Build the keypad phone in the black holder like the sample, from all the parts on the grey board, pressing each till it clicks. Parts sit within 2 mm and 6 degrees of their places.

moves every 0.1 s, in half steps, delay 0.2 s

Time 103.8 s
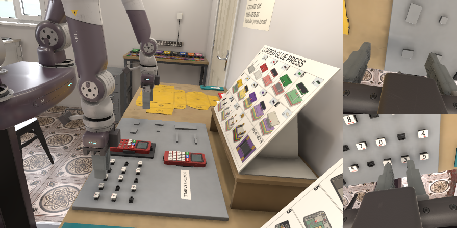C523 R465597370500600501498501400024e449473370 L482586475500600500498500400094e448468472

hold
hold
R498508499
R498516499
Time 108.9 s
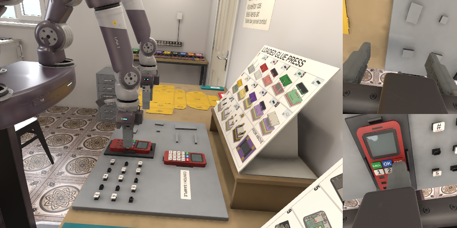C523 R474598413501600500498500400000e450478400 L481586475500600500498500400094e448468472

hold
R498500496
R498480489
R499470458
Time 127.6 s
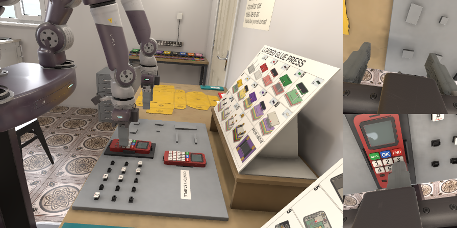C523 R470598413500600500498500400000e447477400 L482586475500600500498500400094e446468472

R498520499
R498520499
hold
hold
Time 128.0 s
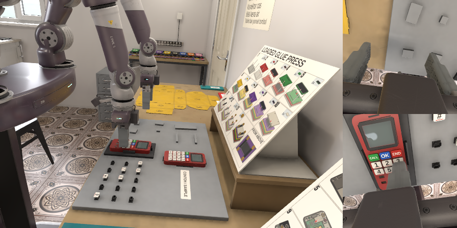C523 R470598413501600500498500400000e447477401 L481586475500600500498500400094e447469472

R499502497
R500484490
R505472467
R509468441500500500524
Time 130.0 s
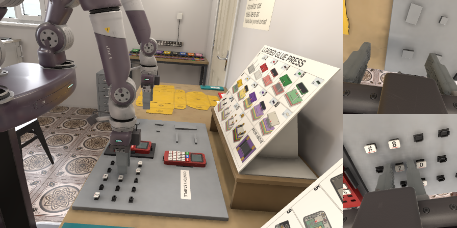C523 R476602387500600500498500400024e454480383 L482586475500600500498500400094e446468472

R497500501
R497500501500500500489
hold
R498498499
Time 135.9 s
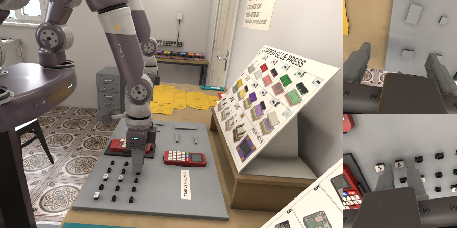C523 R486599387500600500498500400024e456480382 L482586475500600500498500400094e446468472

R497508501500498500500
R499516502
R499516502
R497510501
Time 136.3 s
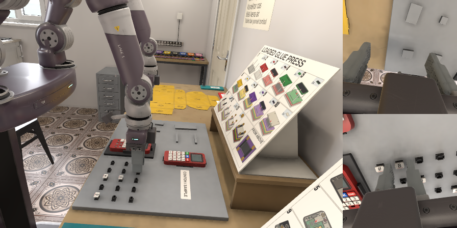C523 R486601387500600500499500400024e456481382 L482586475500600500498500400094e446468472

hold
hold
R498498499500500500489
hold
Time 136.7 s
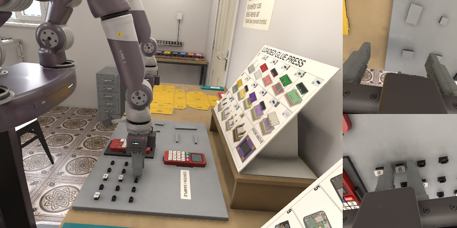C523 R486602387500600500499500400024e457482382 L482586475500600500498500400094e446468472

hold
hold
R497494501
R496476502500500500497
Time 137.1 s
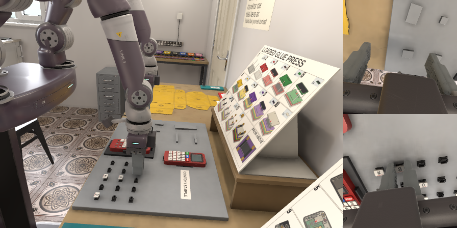C523 R486602387500600500499500400015e457483382 L482586475500600500498500400094e446468472

R494456508
R478454533
R460464562
R448480581500502500500
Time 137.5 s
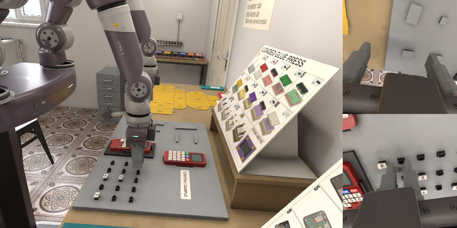C523 R483595392500600500499500400015e453477384 L482586475500600500498500400094e446468472

R445494588
R445500588
R448502583
R458512561
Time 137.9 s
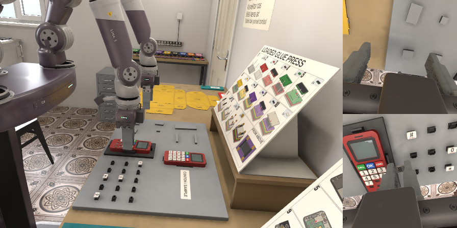C523 R473593408501600499498499400015e446473396 L482586475500600500498500400094e446468472

R472520537
R488514518
hold
hold
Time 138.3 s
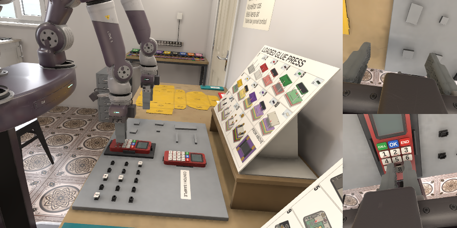C523 R467596417500600499498499400015e444475403 L482586475500600500498500400094e447468472

hold
R497504498
R495510497
R497510498
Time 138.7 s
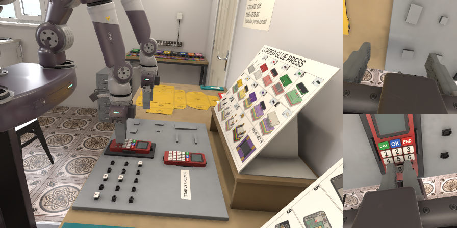C523 R467596417500600500498500400015e444476403 L482586475500600500498500400094e446468472

R498506499500500500505
R498502499
hold
hold
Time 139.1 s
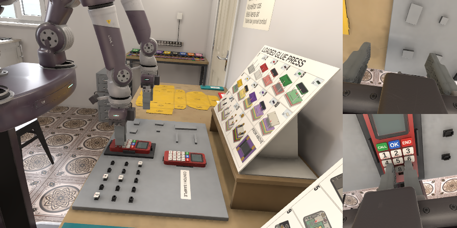C523 R467598417500600500498500400020e445477404 L482586475500600500498500400094e447468472

hold
R498494499
R498490499500500500480
hold
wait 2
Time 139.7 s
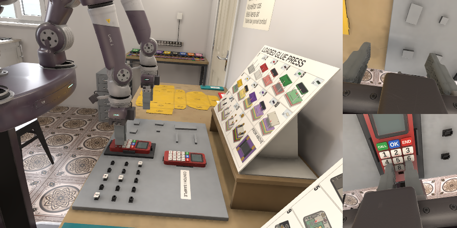C523 R467597417500600500498500400000e444476403 L482586475500600500498500400094e447468472

hold
R498506499
R498514499
R498516499
R498520499
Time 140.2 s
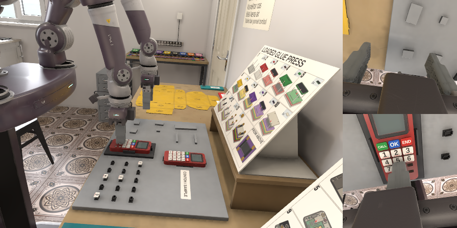C523 R467598417500600500498500400000e445477404 L482586475500600500498500400094e447468472

R499522497
hold
hold
hold
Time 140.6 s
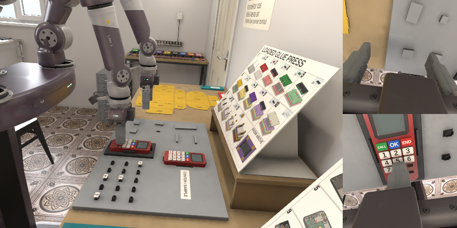C523 R467598417501600500498500400000e445477404 L481586475500600500498500400094e447469472

R499498494
R500478486
R498468453
R492472419500500500524
R490484401
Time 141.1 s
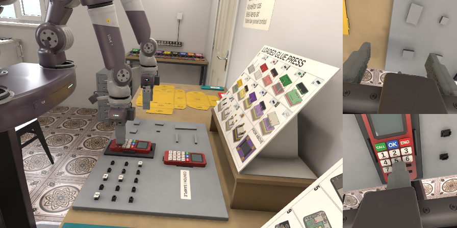C523 R467596415500600500498500400000e444474400 L482586475500600500498500400094e447469472

R490494394
R493498393
R493500393
R491500392
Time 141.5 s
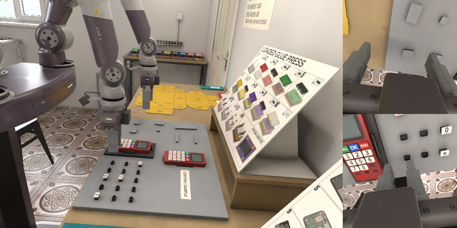C523 R466593394500600500498500400024e444470385 L482586475500600500498500400094e446468472

R491500392
R490502397498500499500
R494510406
R494524438
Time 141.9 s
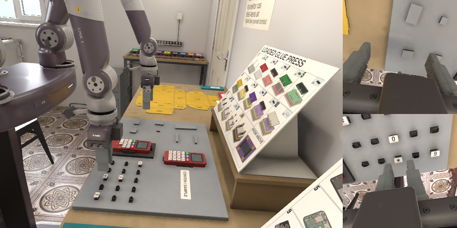C523 R465593372500600501498501400024e445470370 L482586475500600500498500400094e446468472

R496534471
R500524490
hold
R497498501
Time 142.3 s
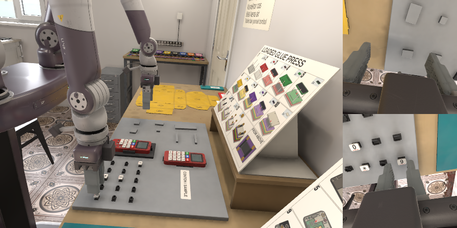C523 R464599360500600500498500400024e448475363 L482586475500600500498500400094e446468472

hold
hold
hold
hold
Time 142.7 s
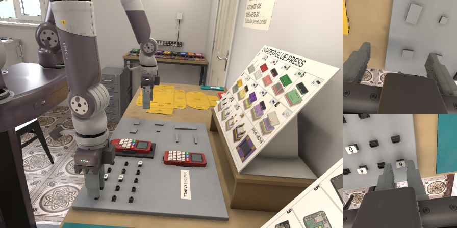C523 R464599360500600500498500400024e448475363 L482586475500600500498500400094e446468472

hold
hold
R500508500
R501518498
R500518500
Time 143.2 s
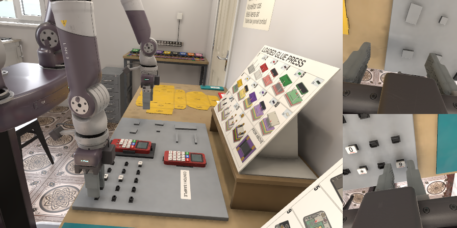C523 R464600360500600500498500400024e448475363 L482586475500600500498500400094e446468472

R498510499
hold
hold
hold
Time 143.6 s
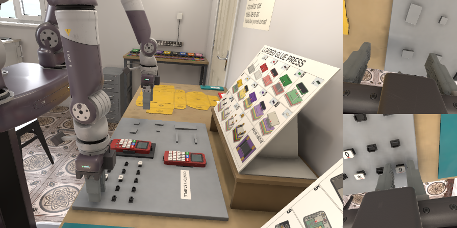C523 R465603360500600500498500400024e450478363 L482586475500600500498500400094e446468472

R499498502500500500489
hold
hold
hold
R497488501500500500497
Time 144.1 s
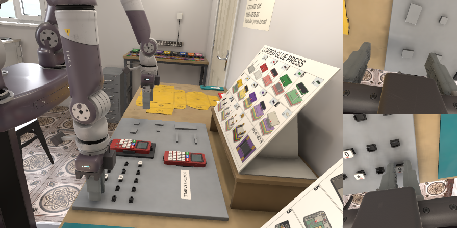C523 R465603360500600500498500400015e450478363 L482586475500600500498500400094e447468472

R499468502
R499456519
R501456549
R503468574
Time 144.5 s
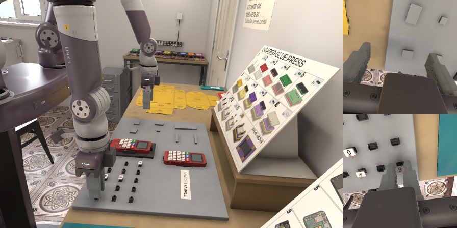C523 R465597362500600500498500400015e447473365 L482586475500600500498500400094e446468472

R504484590
R503496599
R503500599
R503500599
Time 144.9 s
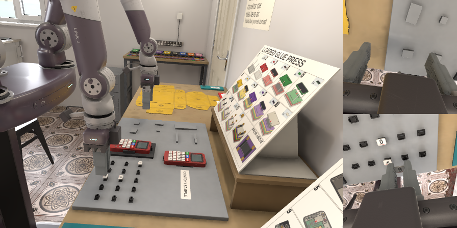C523 R466593379500600499498499400015e445470378 L482586475500600500498500400094e447468472

R504500602
R503502599
R504502594
R502506579
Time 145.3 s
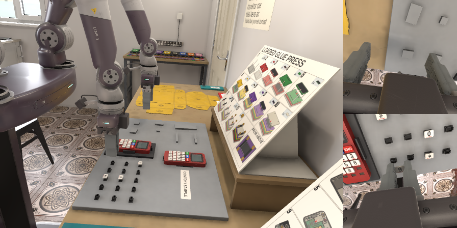C523 R466593398500600499498499400015e444471392 L482586475500600500498500400094e447468472

R500516550
R498518525
R499510509
hold
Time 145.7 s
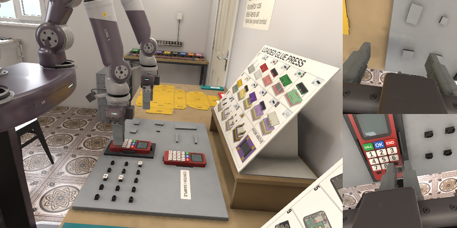C523 R467595412500600499498499400015e444475400 L482586475500600500498500400094e447468472

hold
hold
hold
hold
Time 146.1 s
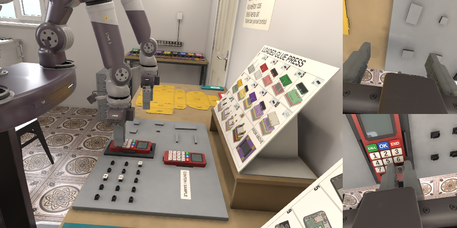C523 R467596413500600500498500400015e444475400 L482586475500600500498500400094e446468472

hold
R497498498
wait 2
R498504499
R500510500
R500510500
R500506500500500500505
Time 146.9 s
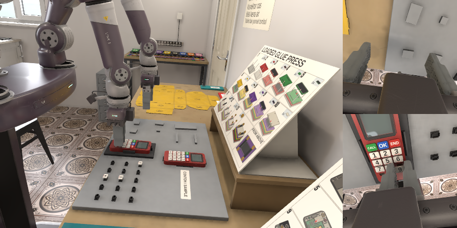C523 R467597413500600500498500400015e445476401 L482586475500600500498500400094e447468472

R498502499
hold
hold
hold
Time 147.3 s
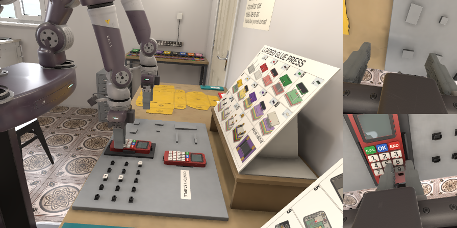C523 R467598413500600500498500400020e446476401 L482586475500600500498500400094e447468472

R498496499
R497490498500500500480
hold
hold
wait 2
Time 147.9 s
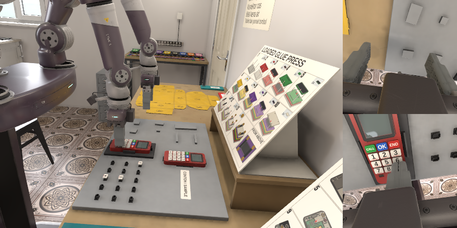C523 R467597412500600500498500400000e445476400 L482586475500600500498500400094e446468472

R500506500
R498514499
R497518501
R496520499
R498520499
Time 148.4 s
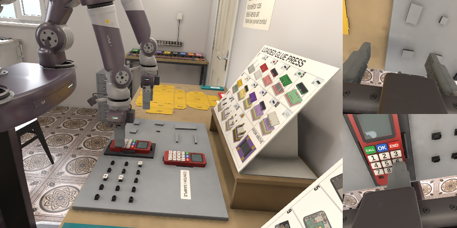C523 R467598413500600500498500400000e446477401 L482586475500600500498500400094e447468472

hold
hold
R496498495
R496478485
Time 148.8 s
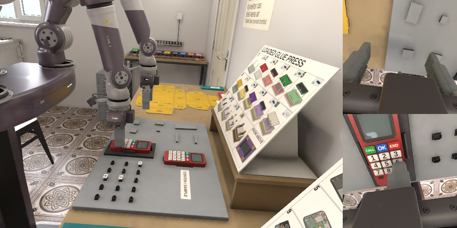C523 R467598413501600500498500400000e446477401 L481586475500600500498500400094e447469472

R495468453
R492472419500500500524
R489484398
R491494392
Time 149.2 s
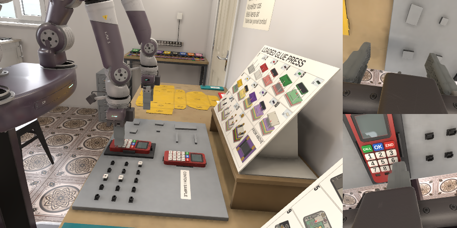C523 R467594406500600500498500400000e444472394 L482586475500600500498500400094e446468472

R492504395
R492512405
R494524438498500499500
R496532471e531526483 Le498500499
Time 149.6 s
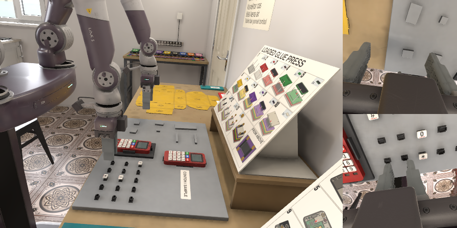C523 R465595382500600501498501400024e446471379 L482586475500600500498500400094e447468472

R498524489
hold
hold
hold
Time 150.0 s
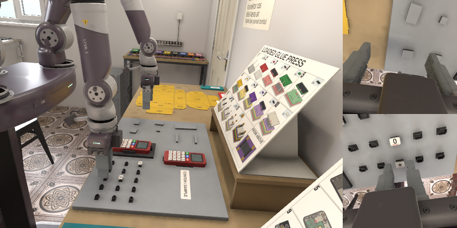C523 R465599378500600500498500400024e450475377 L482586475500600500498500400094e446469472

R497508501
R497516501
R497514501
R497508501
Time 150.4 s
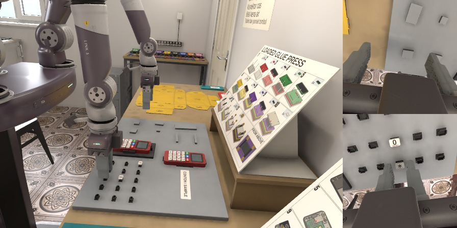C523 R465601378500600500498500400024e451476377 L482586475500600500498500400094e446469472

R497504501
hold
hold
R498498499500500500489
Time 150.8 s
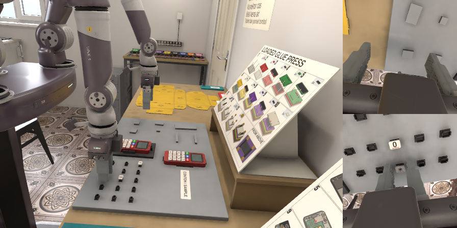C523 R465603378500600500498500400024e452477377 L482586475500600500498500400094e446469472

hold
hold
hold
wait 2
R498496499
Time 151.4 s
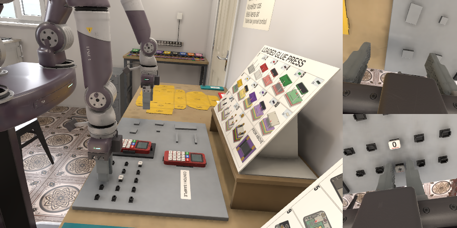C523 R465603378500600500498500400015e452477377 L482586475500600500498500400094e446469472

R499478502
R499458509500500500497
R498454535
R497462565
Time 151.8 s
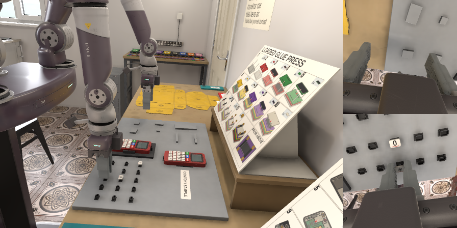C523 R465598379500600500498500400015e449473377 L482586475500600500498500400094e446469472

R496480587
R499494598
R498500603
R497500604
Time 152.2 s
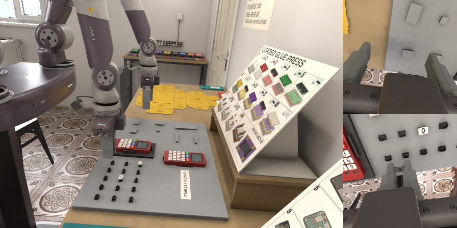C523 R464593398500600499498499400015e444470389 L482586475500600500498500400094e446469472

R495500600
R497502590
R497514565
R497520539
